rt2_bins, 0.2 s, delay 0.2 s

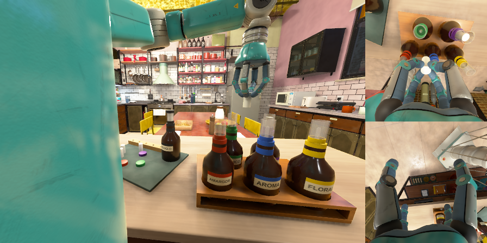R 306 -297 304, 0 0 -100, 0 100 0, 126, tips 0 -73 123, 72 0 123, 0 72 123, -72 0 123. L 476 292 303, 0 0 -100, 97 23 0, 12, tips 0 13 121, 14 0 121, 0 -13 122, -13 0 122. Base. Head 59 12. Camera 125 80 295, 51 84 -20, 86 -52 0

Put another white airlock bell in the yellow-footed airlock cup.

0 128 128 128 128 128 128 0 128 128 128 128 128 128 128 128 128 128 128 128 148 96 125 128 128 128 255 128 128 128 128 128 128 128 128 128 128 128 128 128 128 128 128 128
